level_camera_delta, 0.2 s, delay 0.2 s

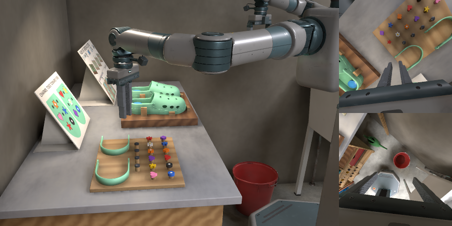R 461 252 1712, 0 100 0, 80 0 60, 128. L -153 388 1071, 0 100 1, -42 1 -91, 24. Base. Camera 501, 0 34 94, 100 0 0

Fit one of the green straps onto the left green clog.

R500500500 L486520429500461500500 B500500500
